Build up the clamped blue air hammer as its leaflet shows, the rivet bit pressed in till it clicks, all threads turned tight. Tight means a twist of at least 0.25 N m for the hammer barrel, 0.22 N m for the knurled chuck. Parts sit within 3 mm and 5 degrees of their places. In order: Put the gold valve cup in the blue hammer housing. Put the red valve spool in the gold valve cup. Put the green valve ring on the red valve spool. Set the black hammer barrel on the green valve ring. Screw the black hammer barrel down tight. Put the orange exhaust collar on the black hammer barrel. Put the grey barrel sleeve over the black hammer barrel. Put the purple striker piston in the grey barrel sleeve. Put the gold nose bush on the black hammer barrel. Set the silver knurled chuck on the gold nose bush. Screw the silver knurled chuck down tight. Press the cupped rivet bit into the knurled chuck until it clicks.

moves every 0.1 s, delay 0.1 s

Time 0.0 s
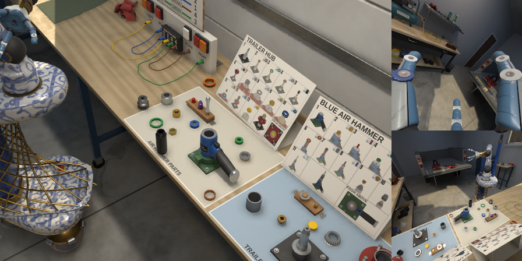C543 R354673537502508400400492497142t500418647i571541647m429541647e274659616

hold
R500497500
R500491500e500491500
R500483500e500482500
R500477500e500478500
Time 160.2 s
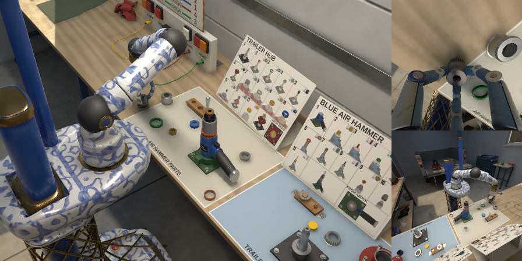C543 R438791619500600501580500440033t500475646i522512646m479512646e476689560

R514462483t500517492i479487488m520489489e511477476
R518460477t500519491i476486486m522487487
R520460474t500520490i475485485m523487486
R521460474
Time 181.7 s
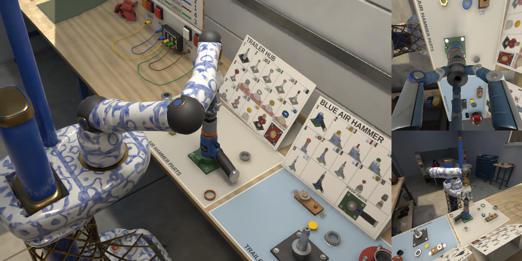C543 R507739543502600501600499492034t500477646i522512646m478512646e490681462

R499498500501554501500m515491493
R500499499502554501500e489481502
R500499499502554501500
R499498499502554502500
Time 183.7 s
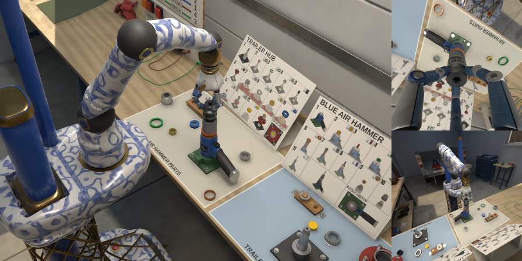C543 R507739543502600502444499583033t500476646i521512645m477511646e461640485

R499499501501554501500e488492516
R499499500501550501500
R499499500501531501500t500511495i487493494m517492492
hold
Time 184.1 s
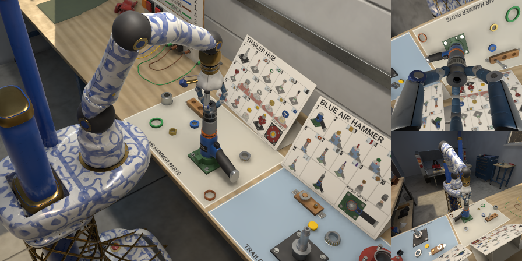C543 R507739543501600501522498597033t500476646i521513645m477511646e456638491

R499499500500501500500
hold
Rt500508497i490494496m513494495
Rt500503499i497498499m505498499
Rt500499500i501500500m499500500
R499499500500499500500t500499500i501501500m499501500
R499500500500495500500t500498500i502501500m499501500
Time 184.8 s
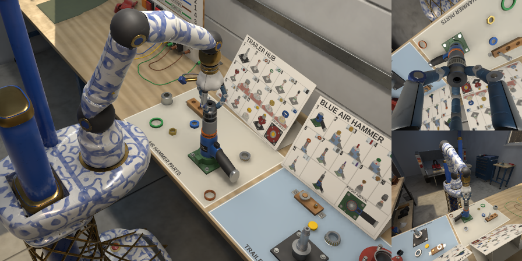C543 R507739543501600502540498592036t500475646i522513646m475512647e456637492

R500500500500476500500t500498500i502501500m499501500
R500500500499456499500t500496500i503502500m498502499e511506485
R500500500499448498500t500497500i502501500m498502499
R500500500499446499500
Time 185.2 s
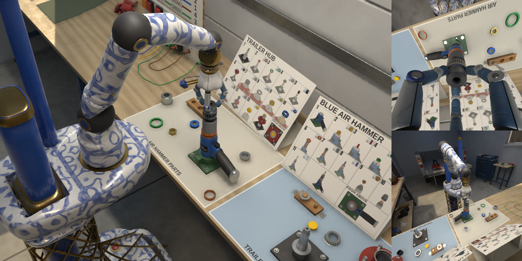C543 R507739543501600502505498600041t500473646i524515646m473513647e458638488

R500499500499446499500t500498500i502500500e516514479
R501499500499446499500m500501500
R500500500499447498500t500498501i502501501
R500500501499447498500
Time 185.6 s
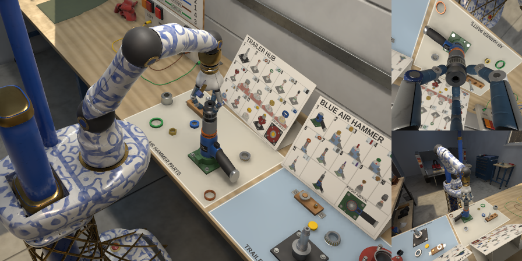C543 R507739543501600502429499571045t500470646i526515646m472515646e465644479

R500500500499446499500i501501501m500501501e519521480
R500500499499447499500i501500500
R500500499499447498500m500501500
R500500500498446498500e518524485
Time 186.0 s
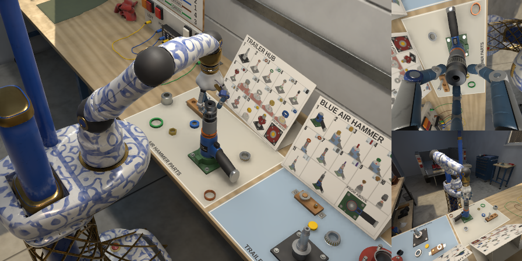C543 R507739543501600502400501496048t500469647i527516647m472516647e472652471

R500500500498446499500
R500500501499447499500
R500500500499447498500
R500500500499446498500e515525492
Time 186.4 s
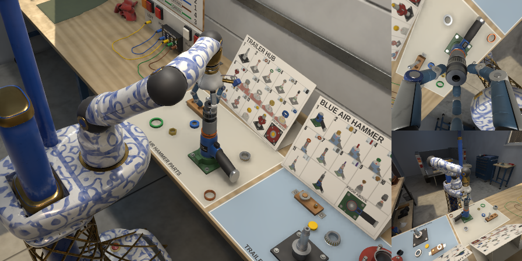C543 R507739543501600502435502424048t500469647i528516647m472516646e480663465

R500501500499446499500
R500501500498447499500
R500500500498447498500e513522497
R500500500499446498500
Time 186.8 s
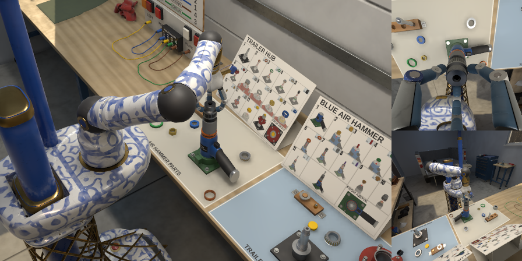C543 R507739543501600502512502401048t500469647i528516647m472516646e486673462

R500500500499446499500
R499500500498447499500e510521500
R500500500498447499500
R500500500499446499500
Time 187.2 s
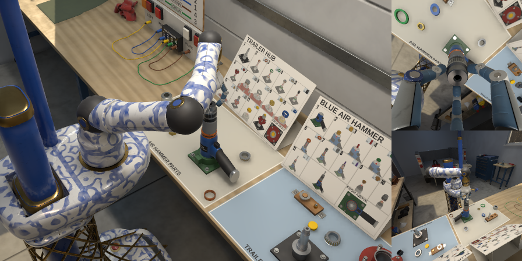C543 R507739543502600502581500442048t500469647i528516647m472516646e490683461

R500500500499446498500e508520501
R500500500499446498500
R500500500498446499500e503505502
R500500500498447499500t500504500i498499500m502499500
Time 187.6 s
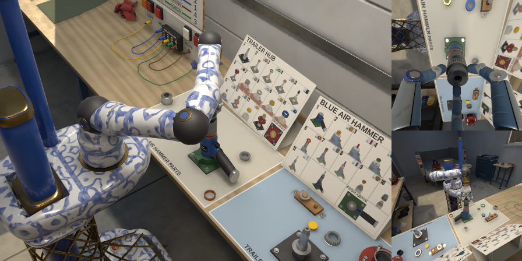C543 R507739543502600502599498511048t500469647i528516647m472516646e494691462

R499500500499447498500t500509500i493496500m507496500
R500500500499450498500t500506500i490494500m510494500
R500500500499469499500t500506500i496498500
Rt500502499m501500499
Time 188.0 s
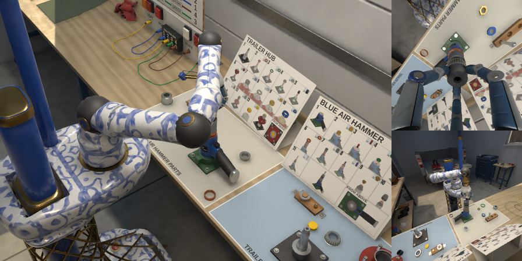C543 R507739543502600502553497585037t500475647i523513647m476514647e495694462

Rt500507497i493495496m508497496
R500500500500504500500t500512495i486491493m515494493
R500500500500523501500t500510496i488491494m514494494
R500499500501544501500i489492495e496488499
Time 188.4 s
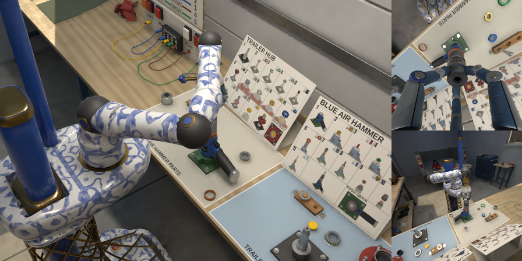C543 R507739543502600502547498588035t500476646i522513646m477513646e495695462

R500499500501553501500t500510496i487493494m513493494
R500499500501554502500t500512495i485492493m514491493
R500499500502554502500t500513494i482492492m516490493e492482499
R500499500502554501500t500514494i482491491m516490492
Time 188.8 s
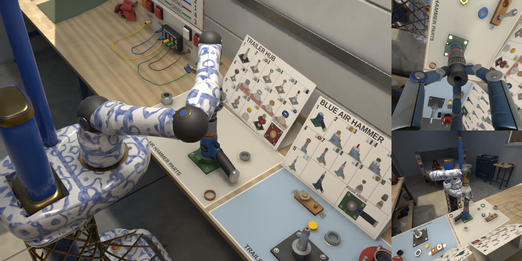C543 R507740543501600501594499533034t500477646i523512646m478513646e493688462

R500499500501554501500
R500499500501554501500e491480501
R500499499501554501500
R500499499502554501500
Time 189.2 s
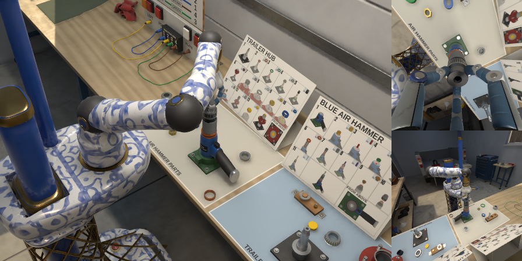C543 R507740543501600501592499462033t500477646i523512646m478513646e489679462

R500499499502553501500e489480502
R500499499501553502500
R500499499501554502500
R499499499501554501500
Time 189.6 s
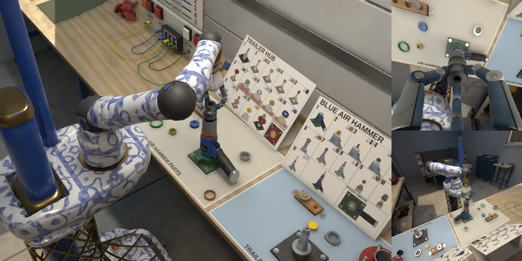C543 R507740543501600501525501403033t500476646i523511646m478513645e484670464

R499499499501554501500i481493492m515491494e485478507
R499499499502554501500
R499499499502554501500
R498499499501554501500
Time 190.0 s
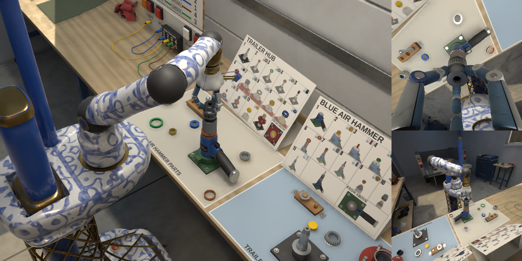C543 R507740543501600501454502411033t500476647i522511646m478512645e478659467

R498499499501553502500
R498499500501553502500
R498499500501554501500e483481517
R498499500501554501500i484493493m517492493
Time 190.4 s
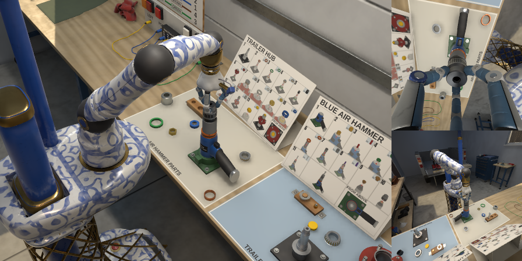C543 R507740543501600501401501483033t500476647i521512646m477511646e470649474

R498499500501554501500
R498499500501554501500
R498499501502553501500e486487517
R498499501502554501500e493494508
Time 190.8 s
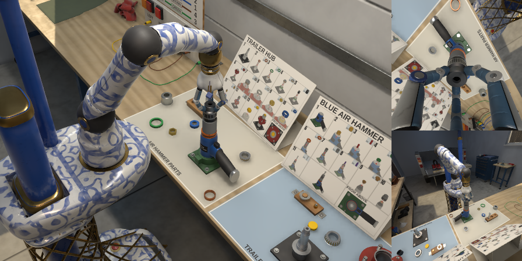C543 R507740543502600501421500562033t500476647i521512646m477511646e462642483

R498500501501554501500e497498504
R498500501501553502500
R499500501501554502500
R499500501501550501500i485491493m518492492e489492515
